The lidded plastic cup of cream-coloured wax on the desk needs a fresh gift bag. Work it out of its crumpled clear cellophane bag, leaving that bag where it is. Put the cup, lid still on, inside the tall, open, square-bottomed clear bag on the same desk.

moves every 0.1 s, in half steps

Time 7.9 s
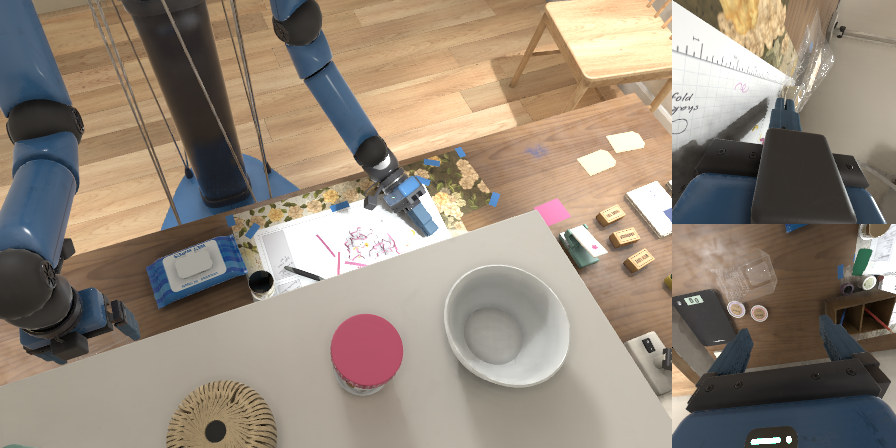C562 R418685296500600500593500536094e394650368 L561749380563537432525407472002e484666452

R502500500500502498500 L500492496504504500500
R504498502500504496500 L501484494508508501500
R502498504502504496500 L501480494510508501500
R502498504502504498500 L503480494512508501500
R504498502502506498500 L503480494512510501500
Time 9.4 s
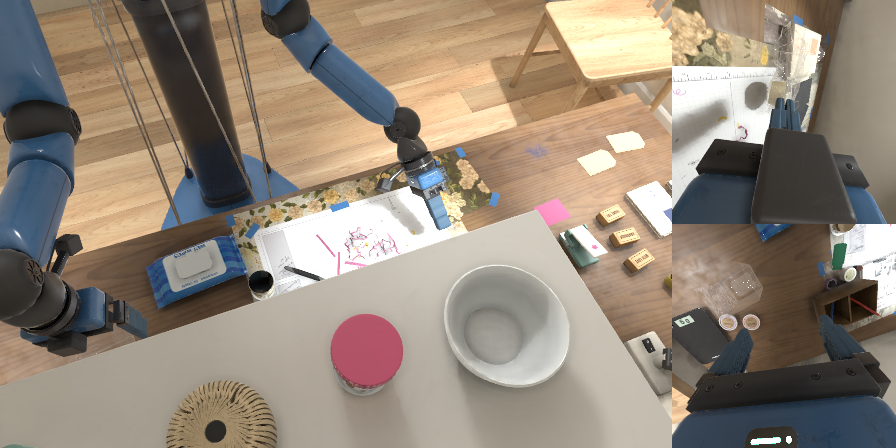C562 R422684298512599504597487521094e393651368 L564732374543562435512424436002e478666456

R509496507505512492500 L503466490522526496500
R510496505503512490500 L501470490519530494500
R512496505503512490500 L499476492519532494500
R511496507505514490500 L499476492519532492500
R509498507505514490500 L499474490517532492500
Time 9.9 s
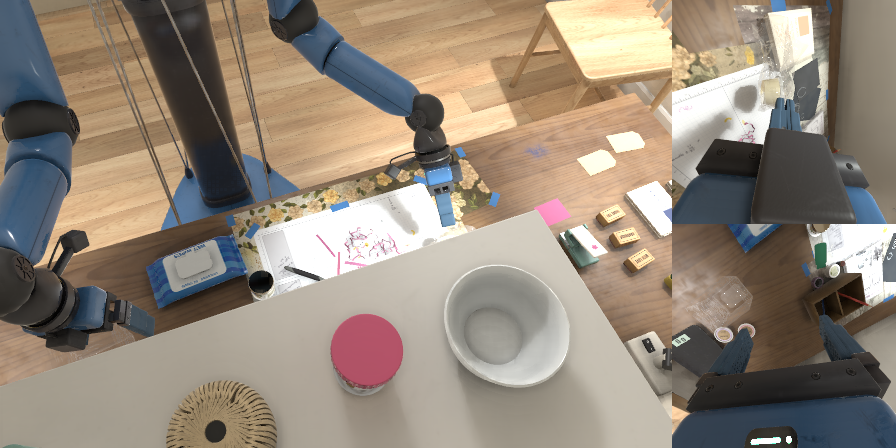C562 R425683300521598506597478507094e392651369 L564724372529572437487438423002e482666454

R510498505505512490500 L497476492517532494500
R510496505505512490500 L497476492517532494500
R509496507503512490500 L497476492517532492500
R511498507503512490500 L497476492519532492500
R511496507505512490500 L497476492519532494500
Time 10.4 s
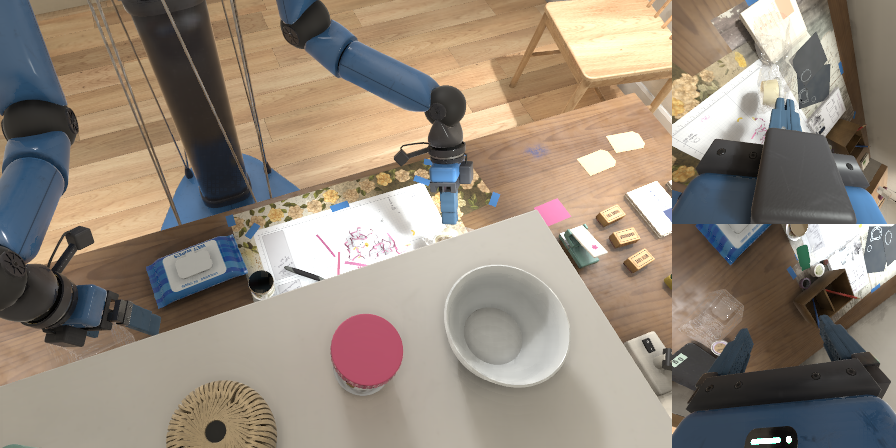C562 R428683301531595507595469495094e390652370 L563718370516581443459453422002e488666449

R510496505505514490500 L497476492517532494500
R510496505503514490500 L495478493517532492500
R510496505503512490500 L493478493515532491500
R510496505505512492500 L493482493511534491500
R509496507505512492500 L494486495505536490500
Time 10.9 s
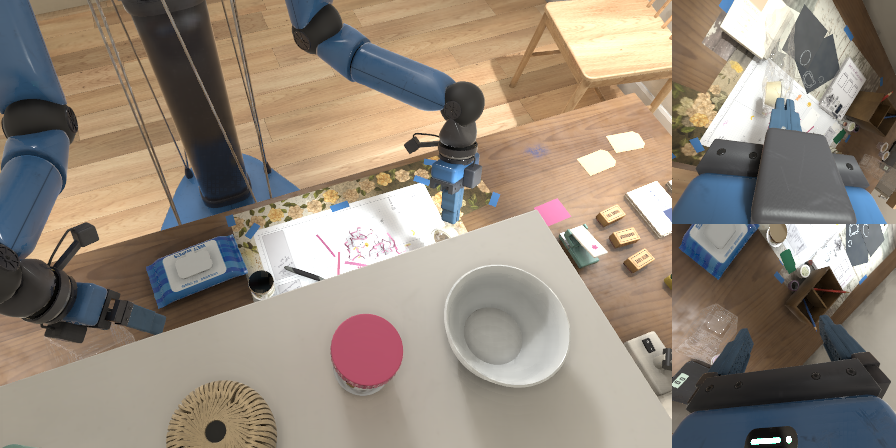C562 R431682303539592506591462482094e389654372 L561712368506587451432468434002e494664444

R511496507505512490500 L494488495501536492500
R512496505505512490500 L494488495501536492500
R510496505503512490500 L494490495503536492500
R510496505503514490500 L494490495503536492500
R510496505505514490500 L492488495501536490500
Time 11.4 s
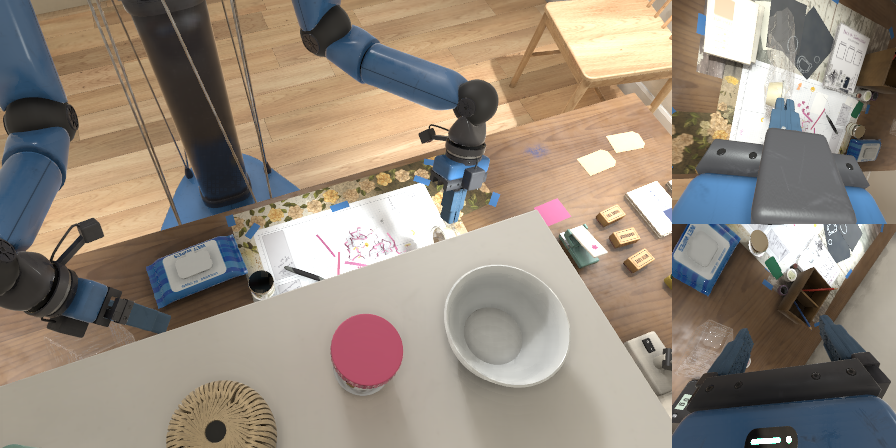C562 R434681304548587505584455469094e388655375 L560710366496588452411475462002e498663442

R510498505505512490500 L492488497501536490500
R510496505503512490500 L492488497503536490500
R509496507503512490500 L492490495503536492500
R511496507505512490500 L492490495501536492500
R510496505505512490500 L494488497501536490500
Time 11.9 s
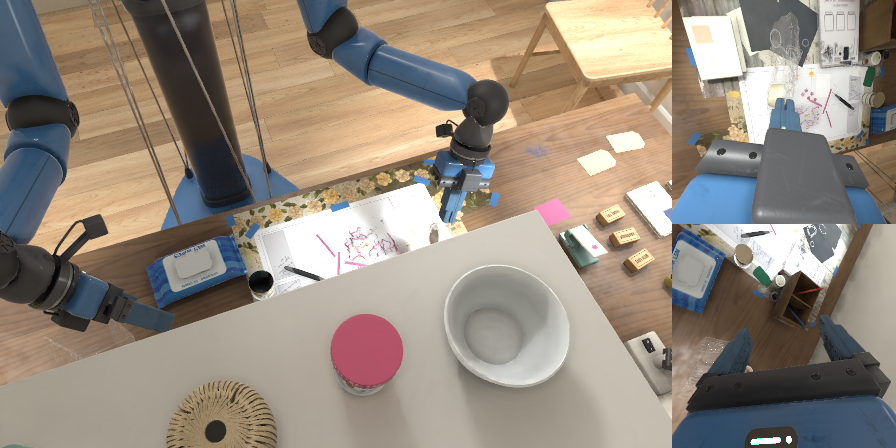C562 R437680306556583502575450458094e387657378 L558707365488589457401484495002e501662439

R510496503503512490500 L492490497503536490500
R510496505503514490500 L492490497503536492500
R510496505505514490500 L494488497501536492500
R510496505505512490500 L492490497501536490500
R510496505505512490500 L492490497503536490500
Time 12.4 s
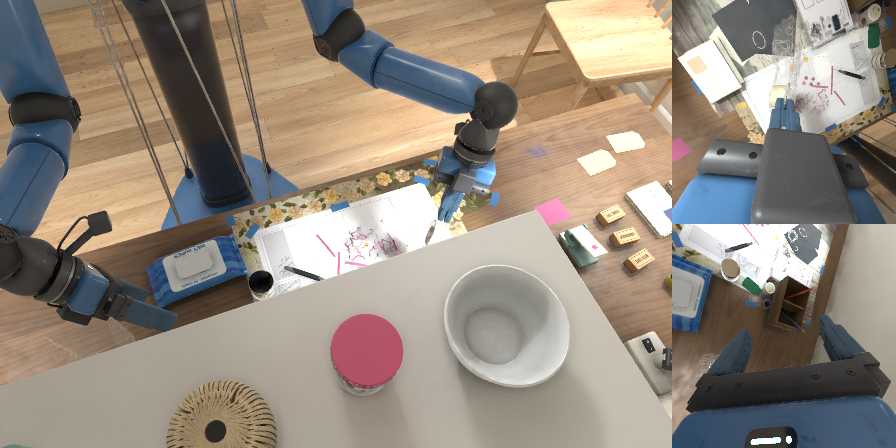C562 R440679307564577498564445447094e386659382 L556704364482592464405492529002e504660435

R508496505503512492500 L494488497503534492500
R508494505503512492500 L494490497501536492500
R510496505505512490500 L492490497501536490500
R510496505505512490500 L494488497503534490500
R508496503503512492500 L494490497503528494500
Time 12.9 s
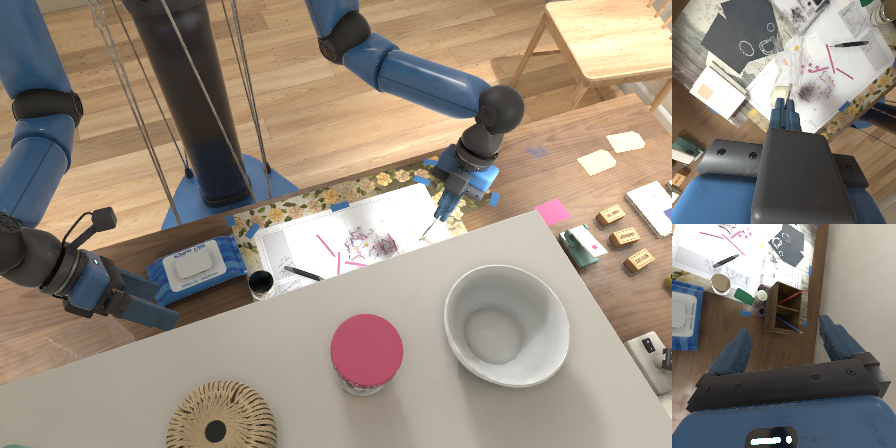C562 R442678308569572493553443437094e385661386 L554701363479594473419499559002e507658432

L496496500500516496500
R502500502500502498500 L500498500500508498500
hold
R500498500
hold
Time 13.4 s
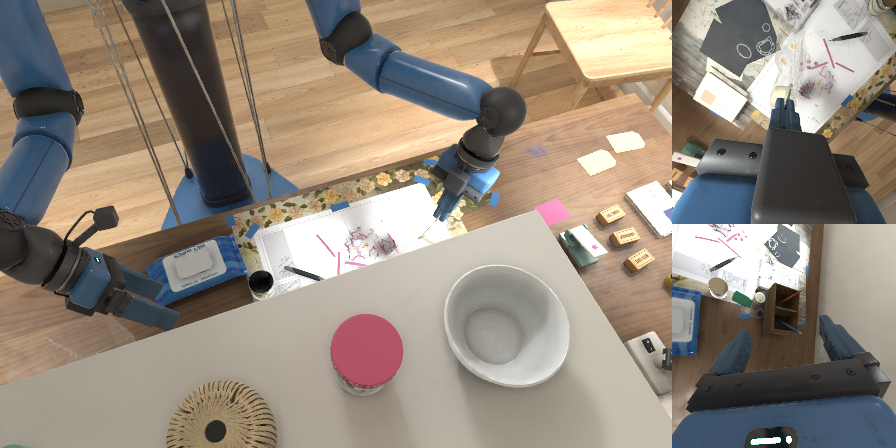C562 R442678308570571491551442436094e385661387 L554701363479594474422500563002e507658431

hold
hold
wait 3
R515490514513498493500 L478470498489504511500
R527480527528498485500 L458440496478506522500
R531474531532498483500 L454428497473506525500
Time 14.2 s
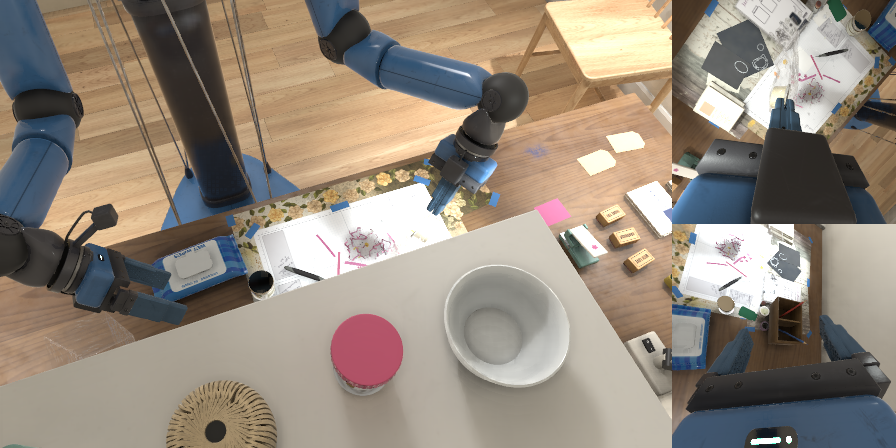C562 R446675312575566501547448429094e385660386 L548693363469588465424499565002e507659432

R531474533532498483500 L452428499473508527500
R533474532532496483500 L452428499475508528500
R533474532532496483500 L452428497475508528500
R531474529530498483500 L452426497473508527500
R531474529530498483500 L454426497473508527500
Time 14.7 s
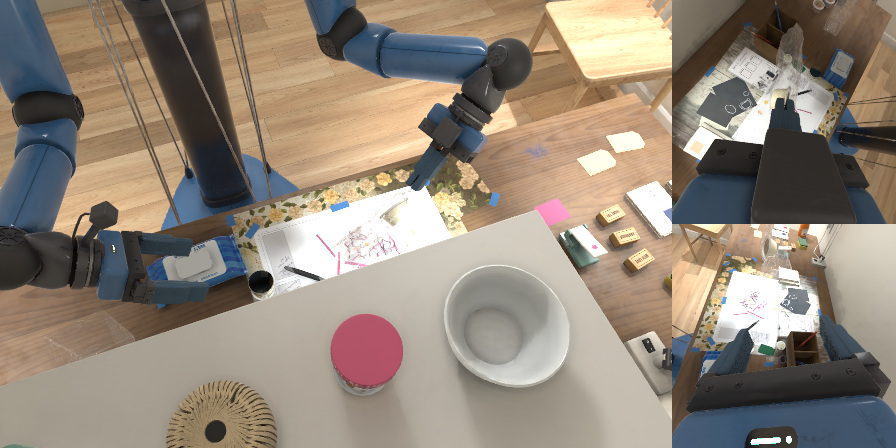C562 R455668320584550521542464417094e387659383 L535673362446567448429498571002e506660436

R531472529532496483500 L454426499473508527500
R529472529532496483500 L454426499473508527500
R529472529532498483500 L456426500475508528500
R531472529532498483500 L456426500475508528500
R529474527530498483500 L458430500475508526500
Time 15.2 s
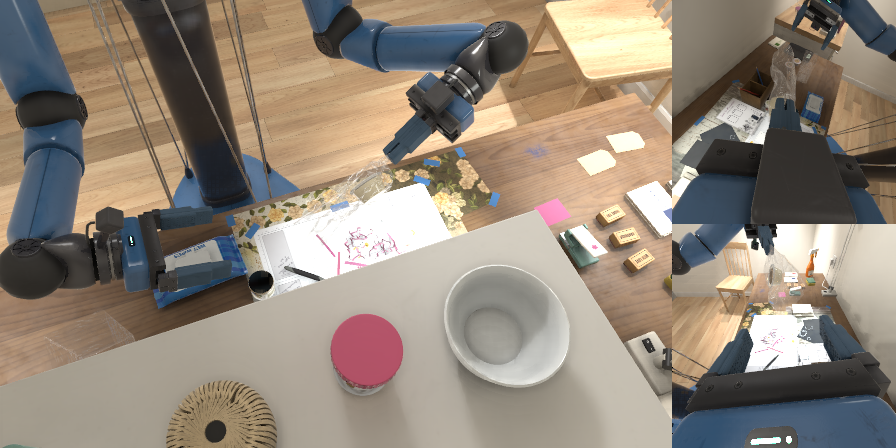C562 R464660328589527535540484410094e388659382 L523652361429537440435498576002e504661438

R529472527530498483500 L462436500477506524500
R527472527530498483500 L476458502484504514500
R526476523528498485500 L490482501491502507500
R516484516517498490500 L496494500
R507492507
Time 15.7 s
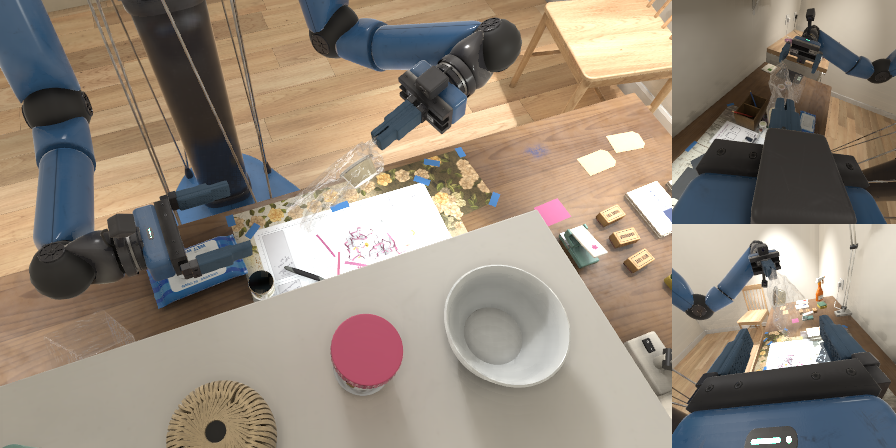C562 R470654334591508541541500409094e390660384 L518645361425524439437500578002e502662439

R502498502502500498500
hold
R498500500
hold
hold
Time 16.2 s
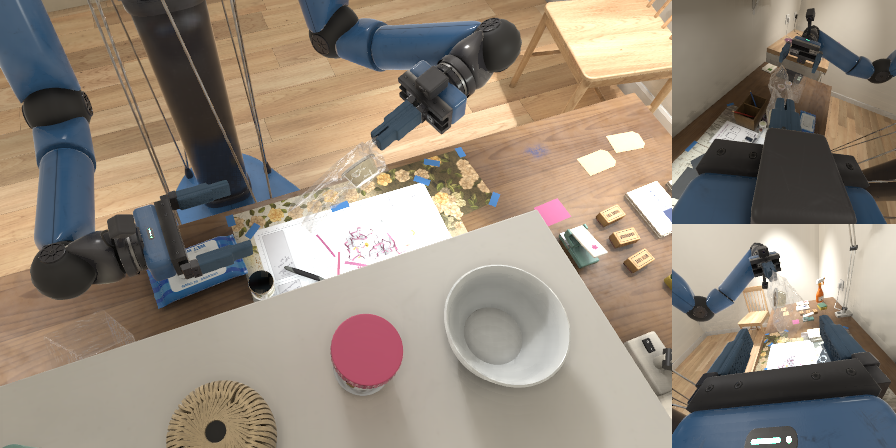C562 R470654334591507541541500409094e390660385 L518645361425524439437500578002e502662439

hold
hold
hold
hold
R506508501514496505460
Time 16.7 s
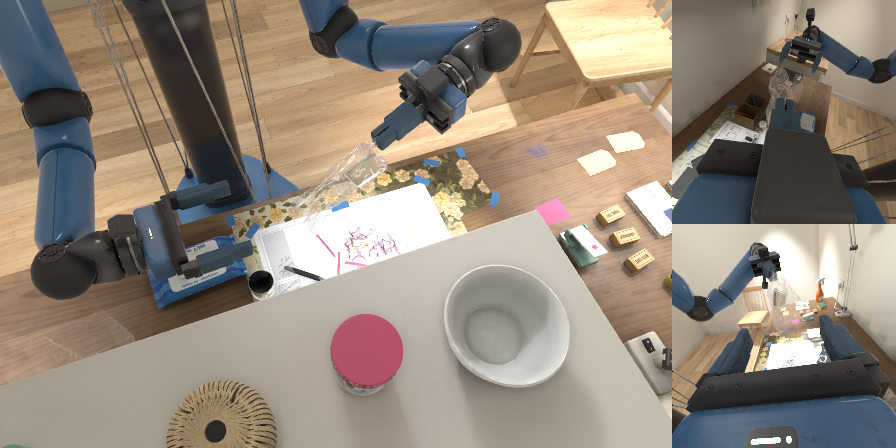C562 R470655334591507541541502409094e390660385 L518645361425524439437500578002e502662439

R514518499527492509460
R518520500529490509460
R518520500529488509500
R518520500531488511460
R516520500531490511466
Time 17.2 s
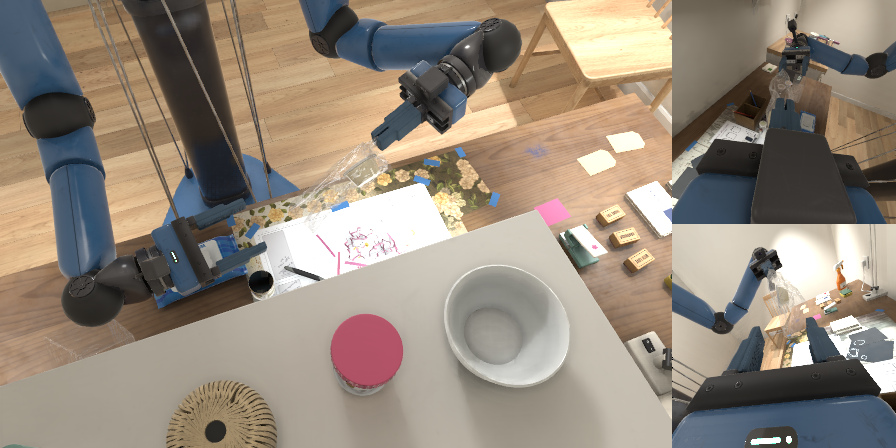C562 R475660334585501552549532419052e394656378 L518645361425524439437500578002e502662439

R516520500531490509500
R516518500531490509500
R516518498529490511500
R516520498529490511500
R518520498531490511500
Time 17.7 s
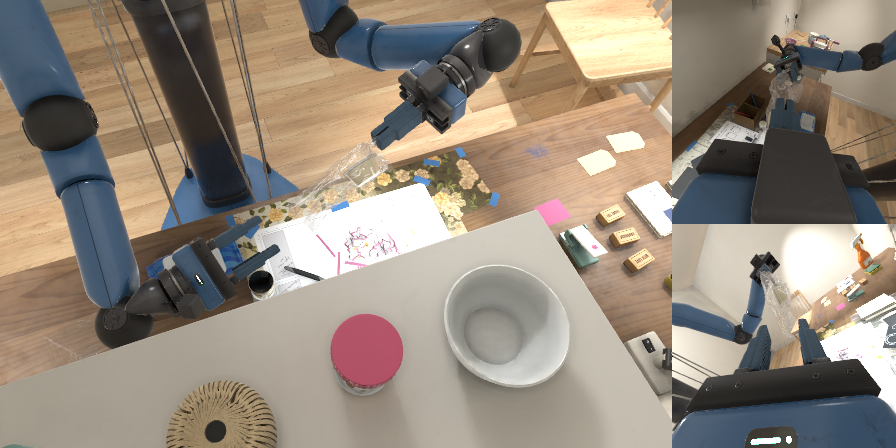C562 R480666333580492559552558438040e400650369 L518645361425524439437500578002e502662439

R516520498529490511500
R514516497525490509500
R514514497523492508500
R510510501517494506500
R504506500508496503500
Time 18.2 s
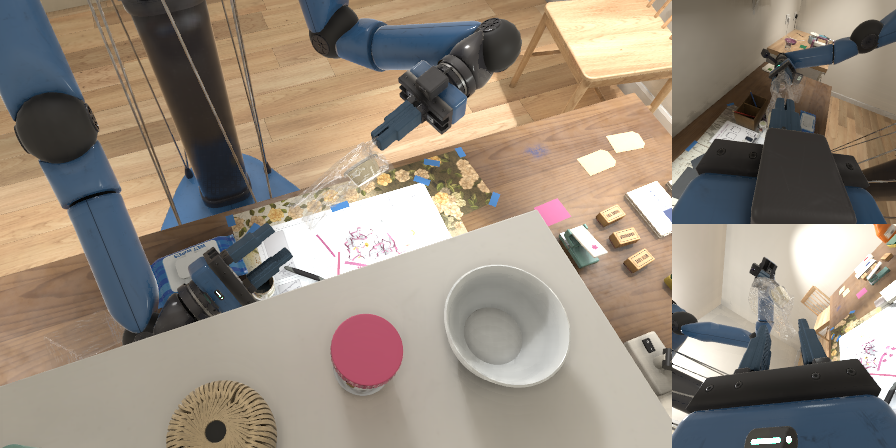C562 R484670333576484563552574456040e408636357 L518645361425524439437500578002e502662439

R500502500502498502500e510478483
Re500502502
hold
hold
hold
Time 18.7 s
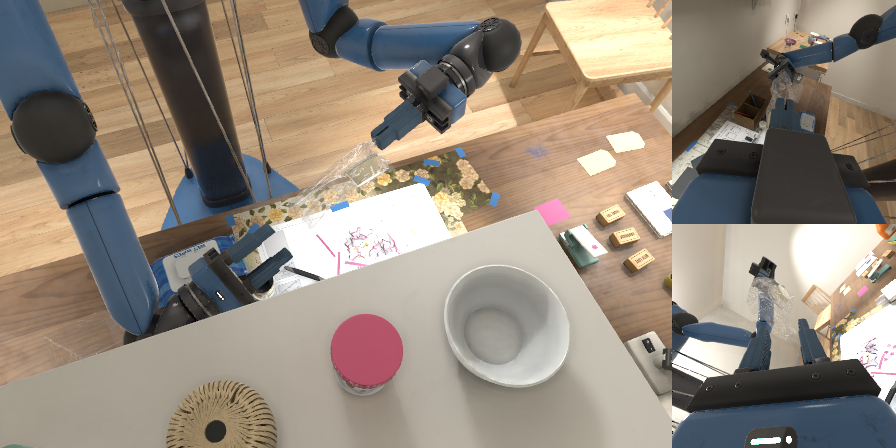C562 R484670333576484563551574457040e409633354 L518645361425524439437500578002e502662439

hold
hold
L500498502
L495486510
L490476517
L488472521
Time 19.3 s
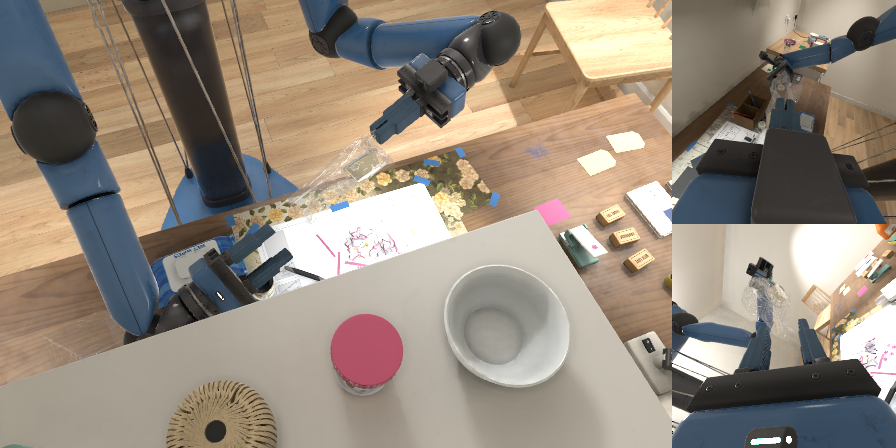C562 R484670333576484563551574457040e410633354 L517642363425525439437500578002e502662440

L488472521
L490472519
L490476515
L493484509
L497492506
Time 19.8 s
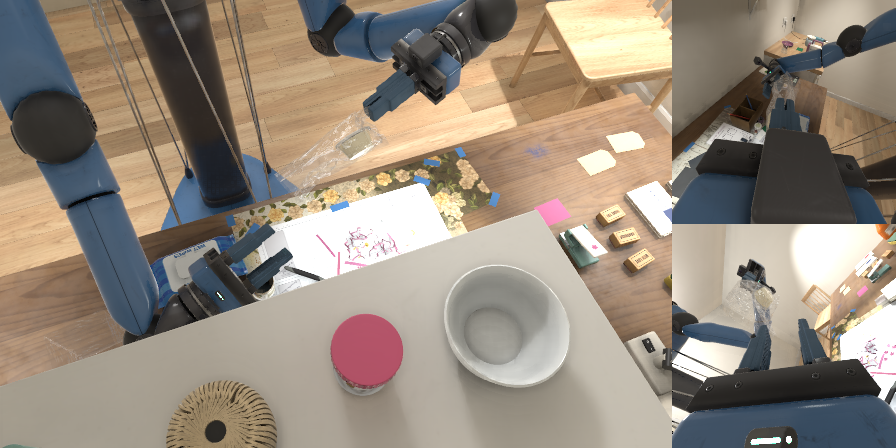C562 R484670333576484563551574457040e410633354 L515636368425525439437500578002e501662441

hold
hold
hold
hold
hold
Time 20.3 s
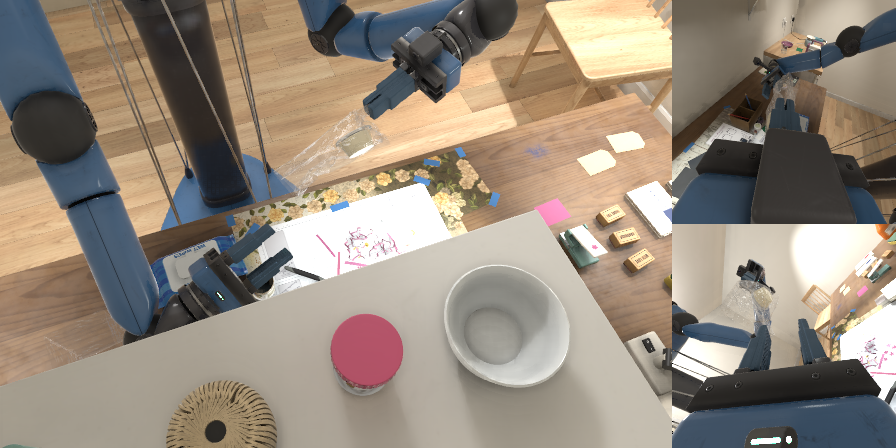C562 R484670333576484563551574457040e410633354 L515636368425524439437500578002e501662441

hold
hold
R500496502497500506540
R499490506493498511540
R497484512491498513540
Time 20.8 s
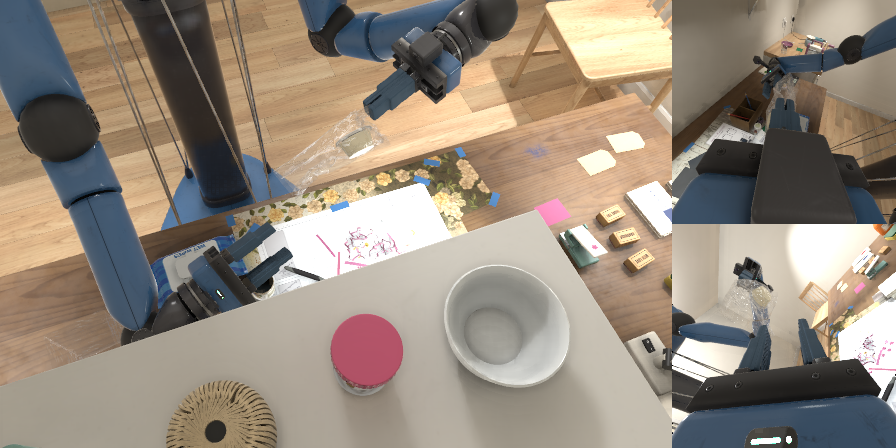C562 R484669333576490564548575455043e407640360 L515636368425524439437500578002e501662441

R497482512491500513540
R497480514488498515537
R495474514486498523500
R494468516481498528500
R494466517479496528500
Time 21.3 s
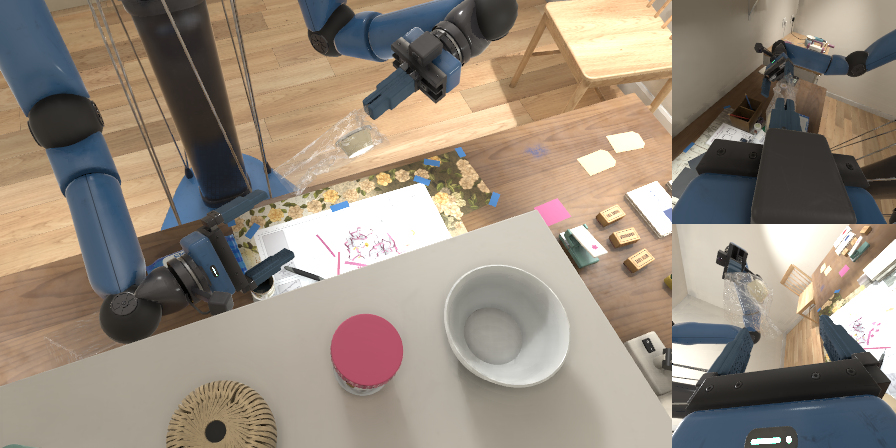C562 R482663337575513565534576445094e402649370 L515636368425524439437500578002e501662441

R492468517481496526500
R492470515481498526500
R495476514486498521500
R497486508493496511500
hold
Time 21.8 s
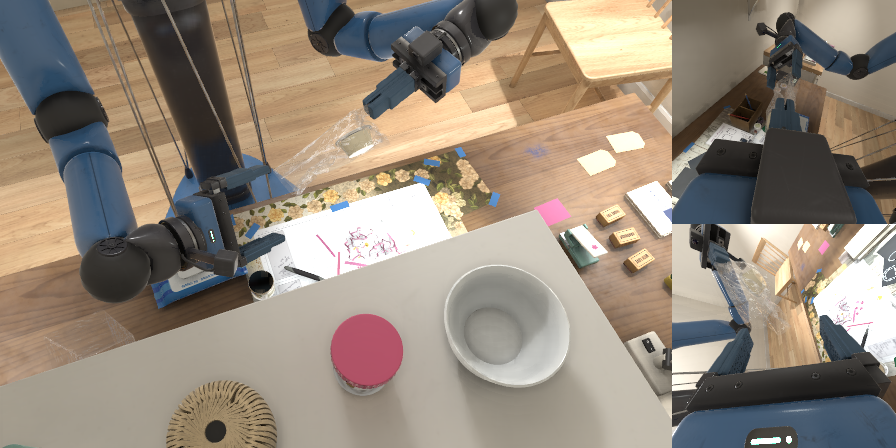C562 R481656341568538563520573435094e403650372 L515636368425524439437500578002e501662441

hold
hold
hold
hold
hold
R483496504498500498500
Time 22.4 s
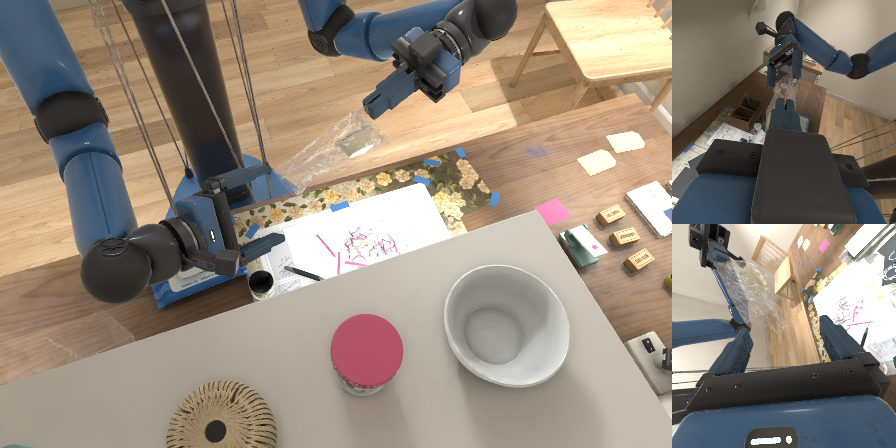C562 R481656341567538563520573435094e403650372 L515636368425524439437500578002e501662441

R471496509496502496500
R477498512489502485500
R487500513482502476500
R492500515479502472500
R494500516479504472500
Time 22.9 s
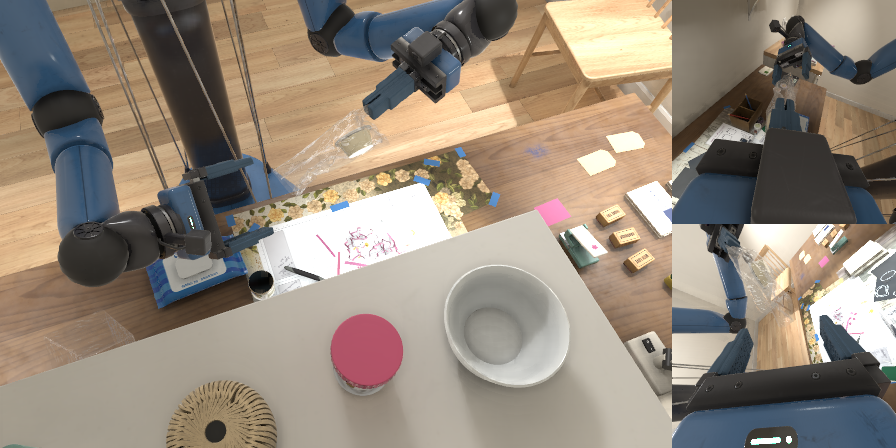C562 R476655344574534558530560426094e397656379 L515636368425524439437500578002e501662441

R494500516479504472500
R494500516479502472500
R494500516479502472500
R494500516481504472500
R494500516481504472500
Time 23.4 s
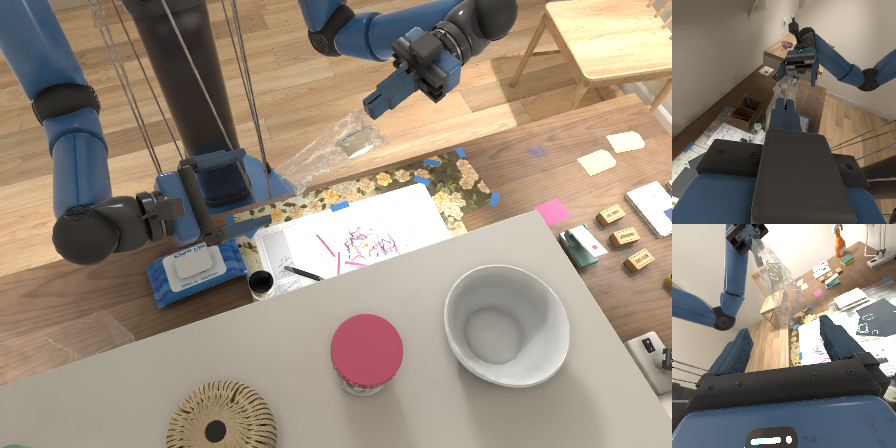C562 R474655348584523549540534415094e391661389 L515636368425524439437500578002e501662441

R492498515479502472500
R492498515479502472500
R495498514482502476500
R497500510489502485500
R498500504
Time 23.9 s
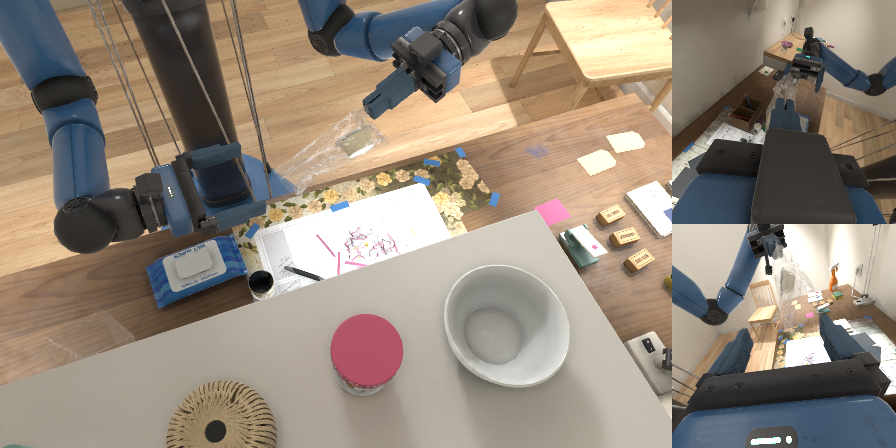C562 R473655351589511544543509410094e387664397 L515636368425524439437500578002e501662441

R498500502500500498500
hold
hold
hold
R503504494511498495460
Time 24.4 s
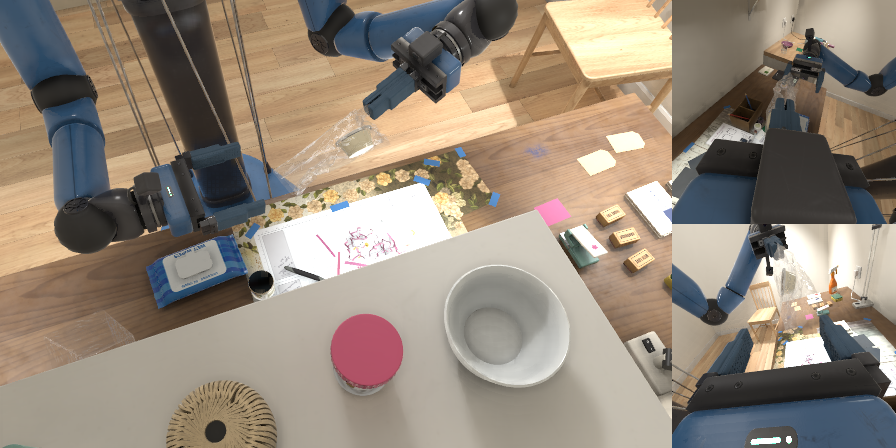C562 R473655352589509544543510410094e387664397 L515636368425524439437500578002e501662441

R503510488523496490460
R503512486529496489460
R503512486529496489500
R503512486529496489460
R503512486529496489473
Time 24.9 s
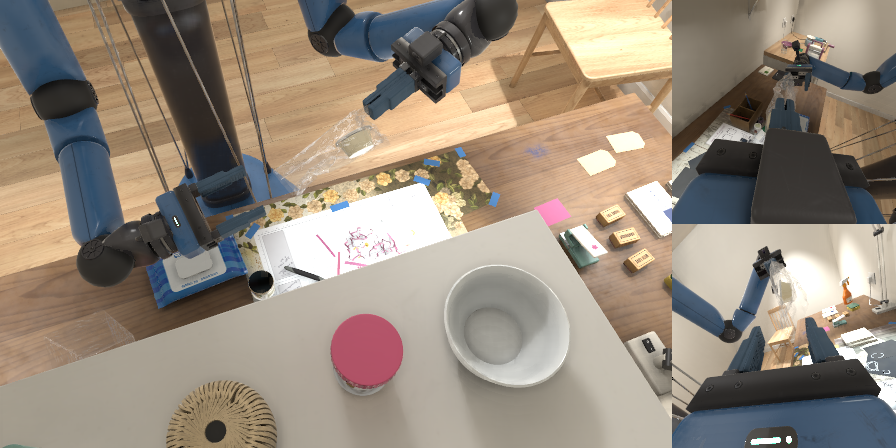C562 R474659347587487547549529418054e389662393 L515636368425524439437500578002e501662441

R503512486529496489500
R503510486527496489500
R501510486527496489500
R501510486525496491500
R501508492515498493500
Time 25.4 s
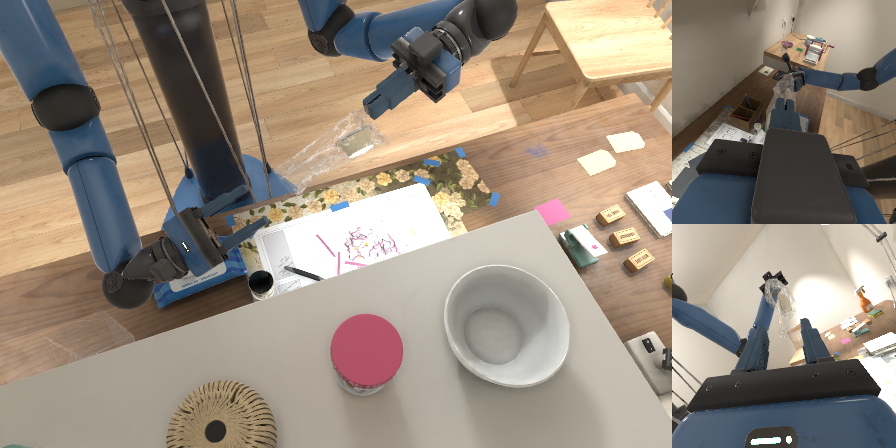C562 R474662344583466545556543429046e392660387 L515636368425524439437500578002e501662441

R500502498506500497500
hold
hold
R500500500
hold
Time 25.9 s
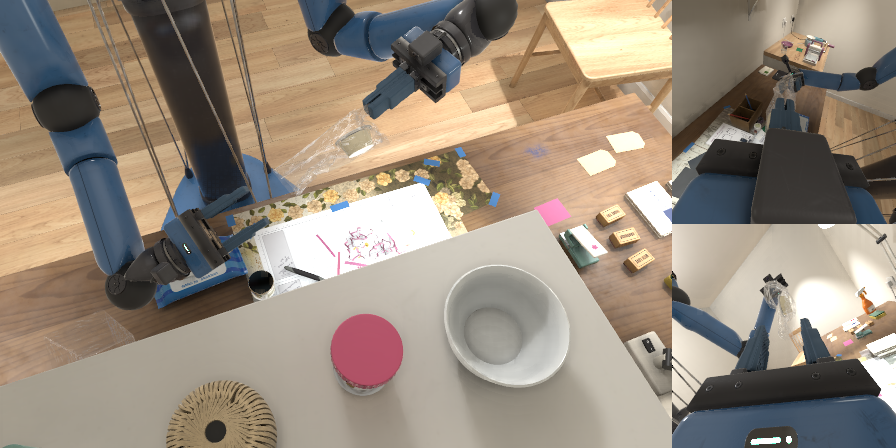C562 R474662344583465544556544430046e393660387 L515636368425524439437500578002e501662441

hold
hold
hold
hold
R504492498494492499460
R511484493486486499460
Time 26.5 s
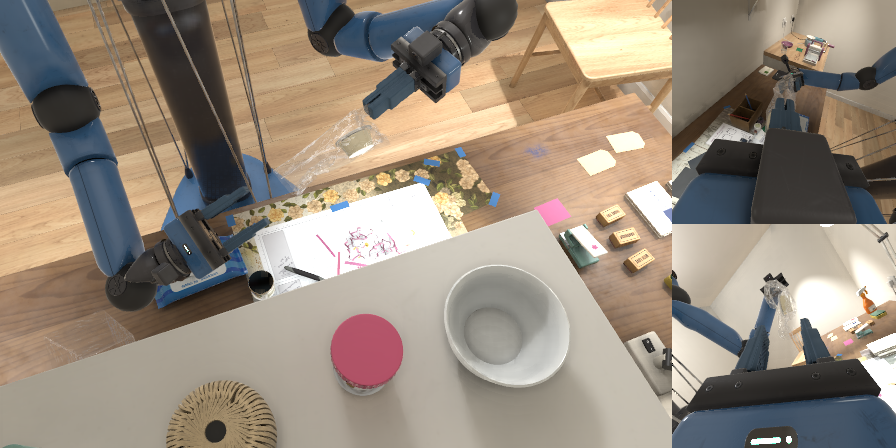C562 R475662343581466547558542430046e393659385 L515635368425524439437500578002e501662441

R513480489484484498460
R513482491484482498500
R513482491484482498500
R511482493484482498466
R511484493482484498500
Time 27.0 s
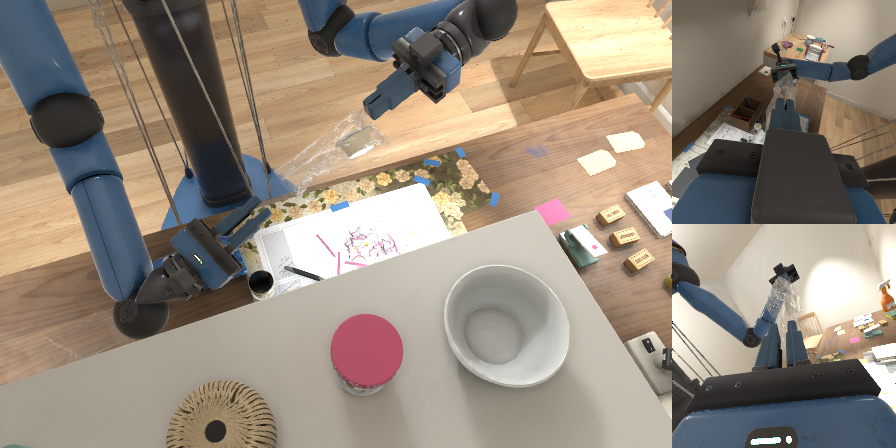C562 R478657341571473564570531435006e401651371 L515636368425524439437500578002e501662441

R511484495484484498500
R514486503490490499500
R517490512
R518492516
R518490518
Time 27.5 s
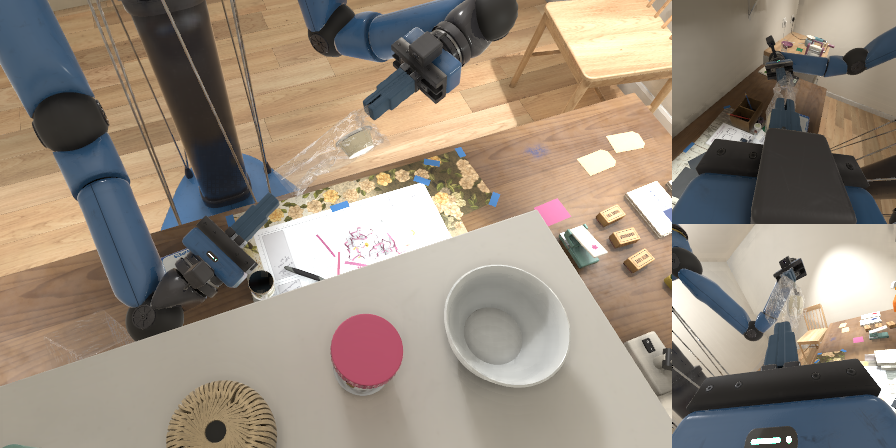C562 R483654342566477571575525439000e406647368 L515636368425524439437500578002e501662441

R516492520
R516494518
R518492518
R518492518
R518492518
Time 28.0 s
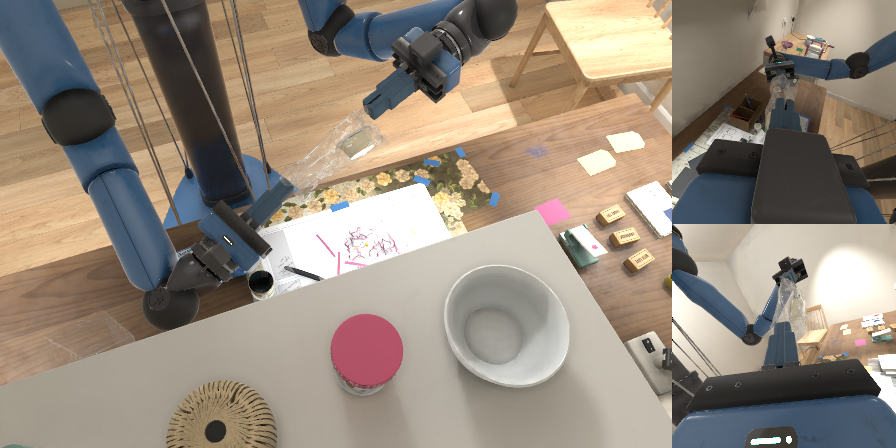C562 R488651347566477571575525438000e407649372 L515636368425524439437500578002e501662441

R518492518
R516492518
R514492518
R511496509
R506498503
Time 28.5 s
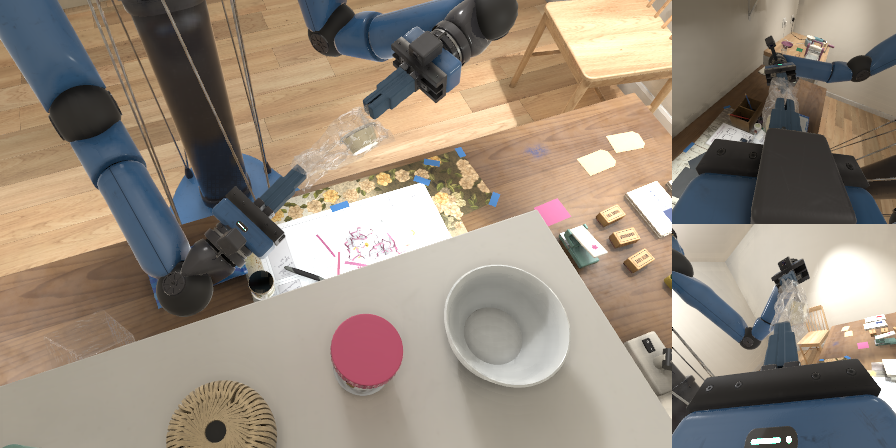C562 R492650351566477571575525438000e408650374 L515635368425524439437500578002e501662441

hold
hold
hold
hold
R492504497500500502500
R487508493502498502500
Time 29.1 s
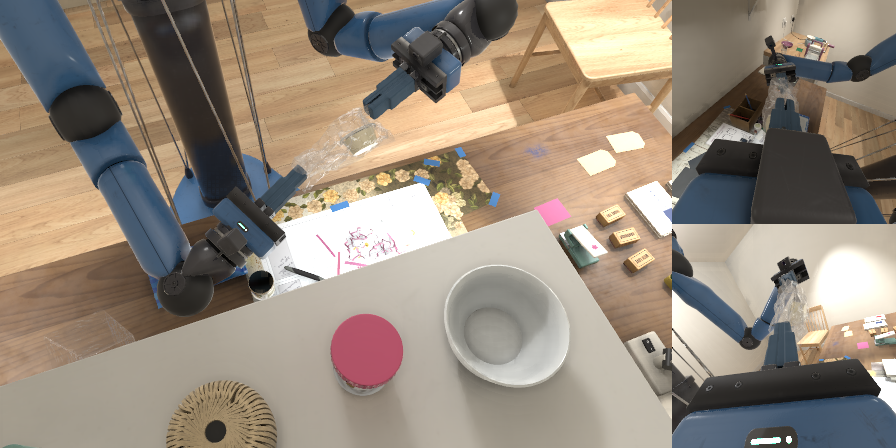C562 R492650351566478571575525438000e408650374 L515636368425524439437500578002e501662441

R485510490504500504500
R487512493506500505500
R492514501507502507500
R495514506509502509500
R497510506505502507500
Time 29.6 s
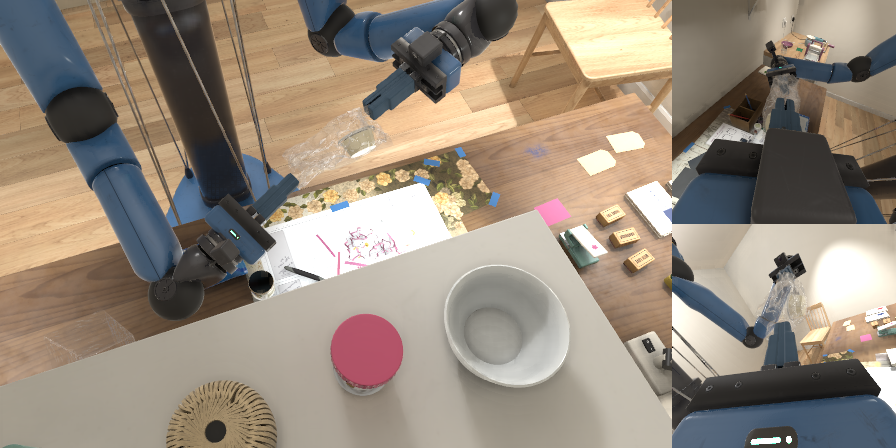C562 R489654350568477570573533440000e406651375 L515636368425524439437500578002e501662441

R500504504
hold
hold
hold
hold
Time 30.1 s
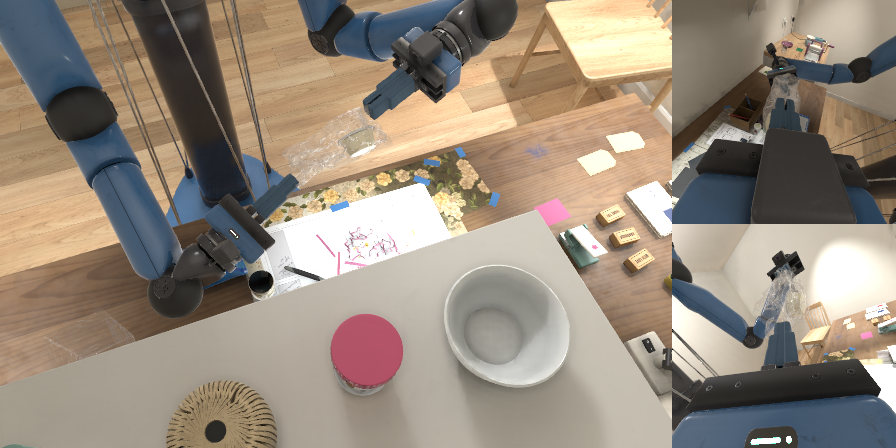C562 R489654350569478569572534440000e405652376 L515636368425524439437500578002e501662441

R487504487
R475508473
R471508467
R471508469502500500500
R474510479502504500500
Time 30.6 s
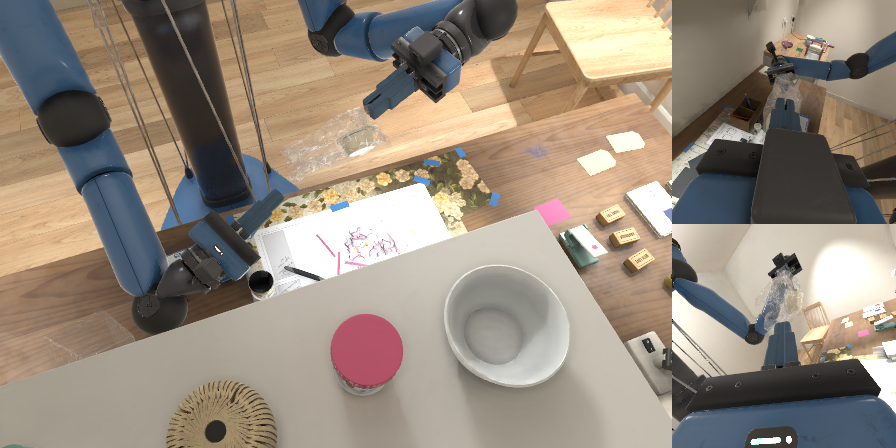C562 R483656344569477569572535440000e404649371 L515636368425524439437500578002e501662441

R479512492504508498500
R481514504506514497500
R485512513509520495500
R484512516509520493500
R484514516509520493500
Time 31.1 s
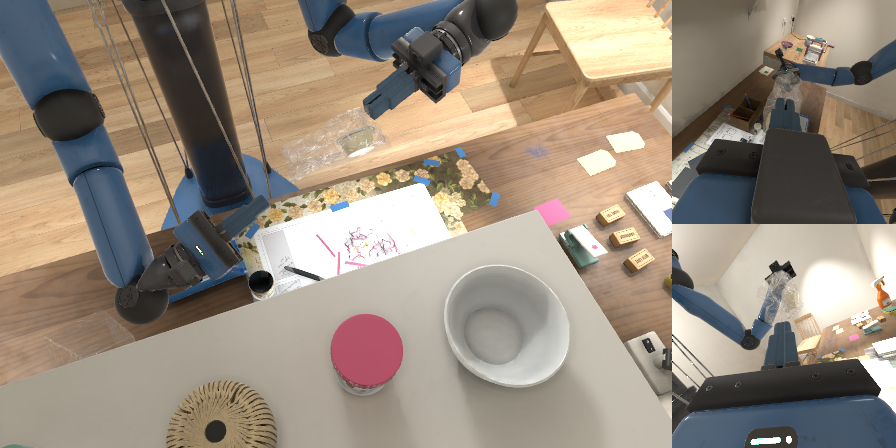C562 R478660345577471557564536432000e397656380 L515636368425524439437500578002e501662441

R486514517509520493500
R486514515509518495500
R491508509506512497500
R498504504
hold
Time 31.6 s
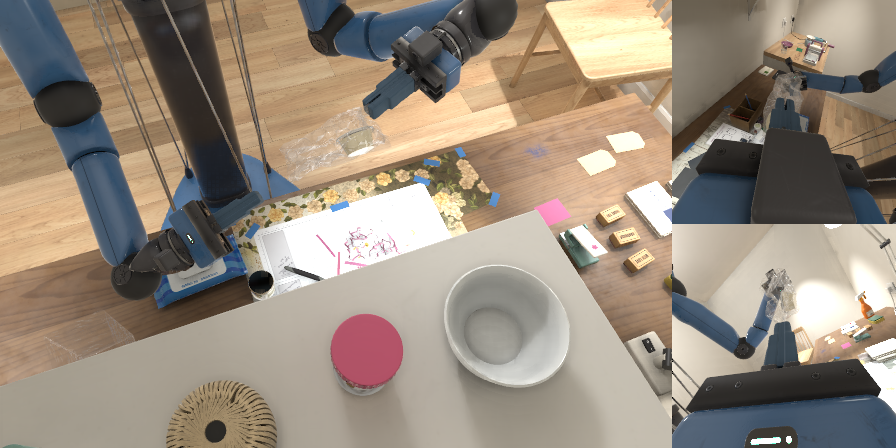C562 R475663348582464544556538427000e392661390 L515635368425524439437500578002e501662441

R500500500
hold
hold
hold
hold
R497488508489504505540
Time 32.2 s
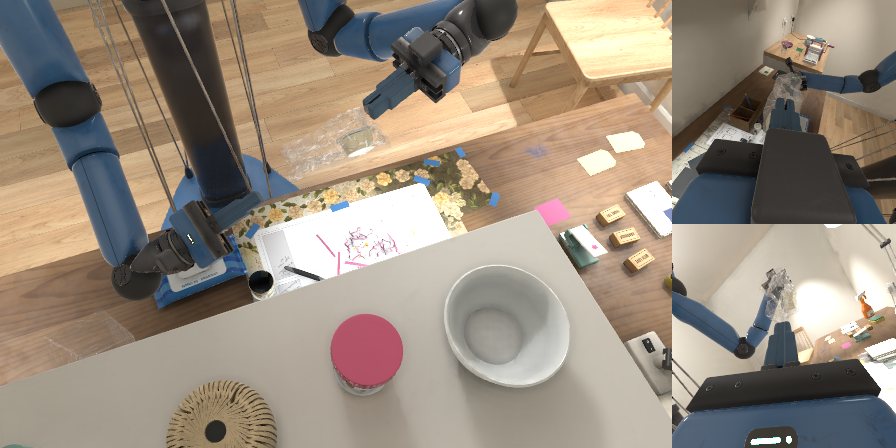C562 R475663348582464544556538427000e392661390 L515636368425524439437500578002e501662441

R497478514481506512540
R496476516476508516540
R496476516476506516540
R494476517478506514540
R494478516478506514539
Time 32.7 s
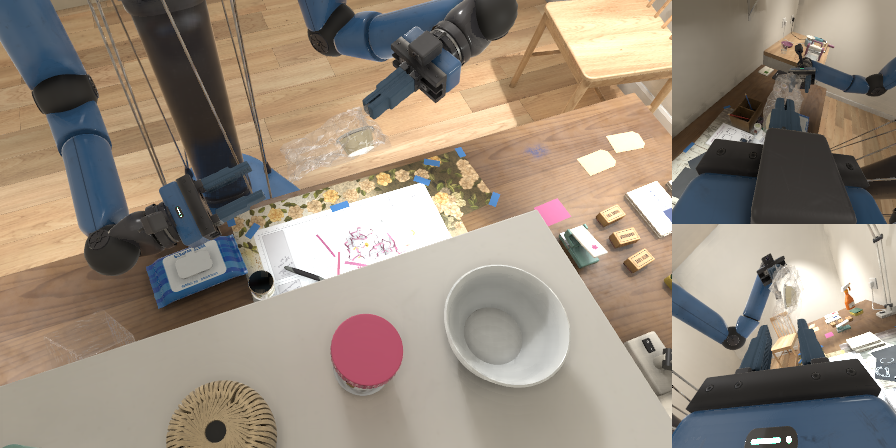C562 R474657352588485544547529416045e387664398 L515635368425524439437500578002e501662441

R496478516476506514500
R496478516476506514500
R497476514478506514500
R495478512481506512500
R497486508487502507500
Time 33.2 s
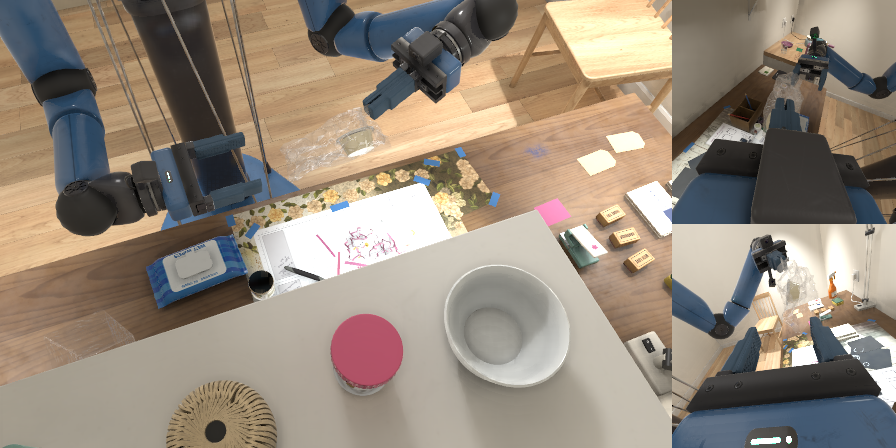C562 R473651356592506539538515409070e385665403 L515636368425524439437500578002e501662441

R500494504496500504500
R500498502
hold
hold
hold
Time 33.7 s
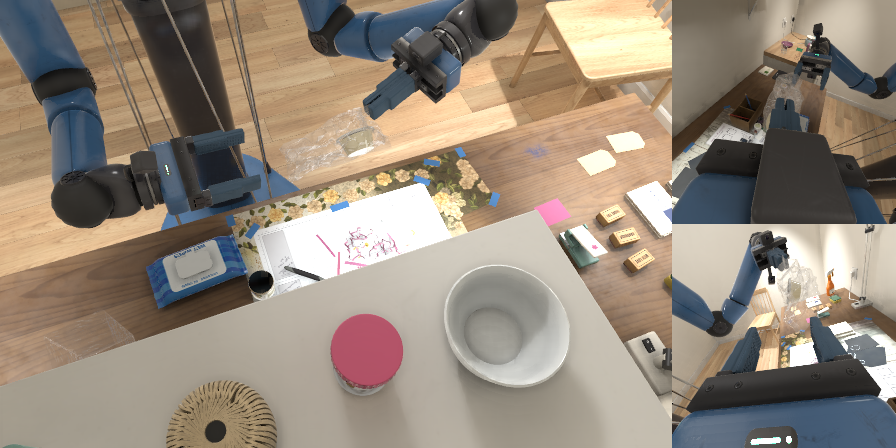C562 R473650356592509539538514409070e385665403 L515636368425524439437500578002e501662441

R505504488
R509508475
R511510471
R511510473
R506504483
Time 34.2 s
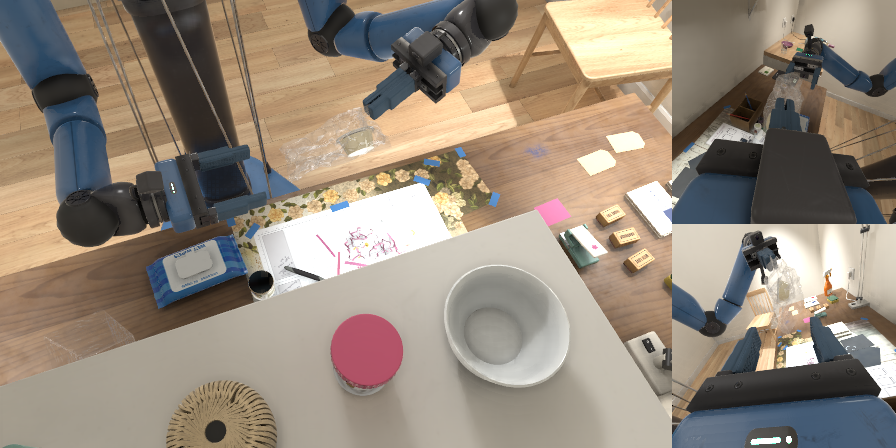C562 R475652350591509540538514409070e387664398 L515636368425524439437500578002e501662441

R503502494
R500500500
hold
hold
hold
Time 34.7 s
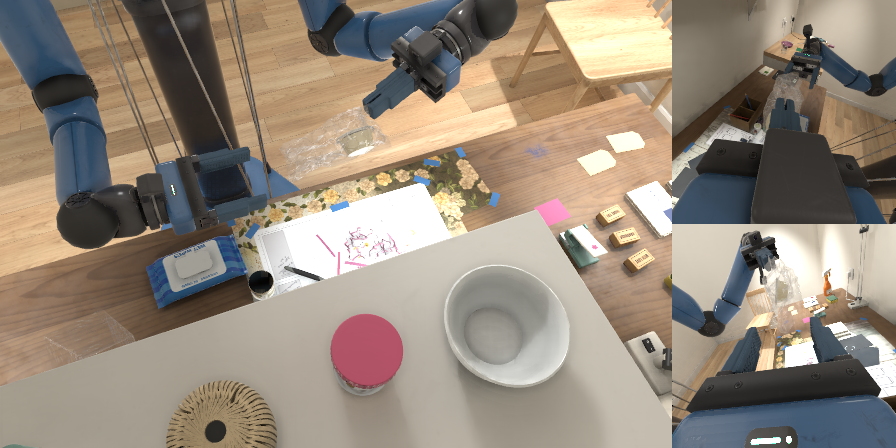C562 R475652350592509539538514409070e387664397 L515635368425524439437500578002e501662441

hold
hold
R506496503502498504460
R512492503505494511460
R516490502505492513460
